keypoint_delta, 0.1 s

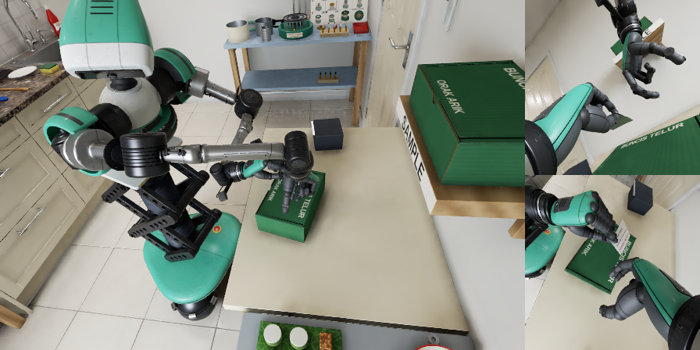R 7 611 527, -24 93 -27, 38 35 86, 60, tips 15 9 124, 24 84 125, 6 84 126, -10 40 66, -22 39 59. L 5 621 650, 91 39 -12, -39 92 6, 0, tips 16 -42 123, 18 -52 124, 6 -45 63, -10 -43 56, -22 -42 51. Base. Camera 784, -8 69 72, 99 11 0

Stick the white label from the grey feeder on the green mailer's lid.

R500500500t500500500i500499500m500500500r500500499l500500500 L495514480503494498504485498t504489496i501511495m500500500r500500500l501501501 B500500500
